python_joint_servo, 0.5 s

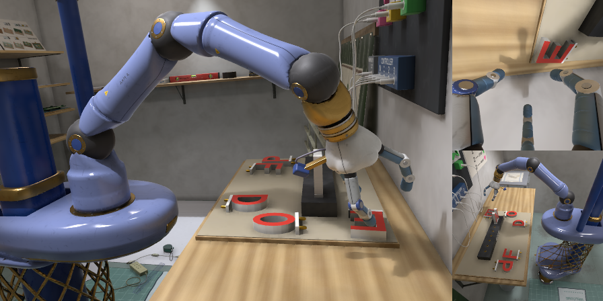R joints -1 45 -27 72 53 59 -112, 696 -69 127, 38 32 -87, 26 86 43, 85, tips 0 -51 147, 43 25 147, -44 25 147. Torso joints 527. Base. Camera 645 -701 379, -32 92 -24, 95 31 -9
arm.servo_j([-0.015, 0.794, -0.473, 1.264, 0.918, 1.031, -1.954])
arm.gripper.move(0.085)
arm.move_thumb(0.000, -0.051, 0.147)
arm.move_index(0.043, 0.025, 0.147)
arm.move_middle(-0.044, 0.025, 0.147)
torso.move(0.527)
base.move(0.000, 0.000, 0.000)

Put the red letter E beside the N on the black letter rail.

arm.servo_j([-0.249, 1.005, -0.573, 0.935, 0.543, 1.260, -1.778])
arm.gripper.move(0.086)
arm.move_thumb(0.000, -0.052, 0.147)
arm.move_index(0.044, 0.025, 0.147)
arm.move_middle(-0.044, 0.026, 0.147)
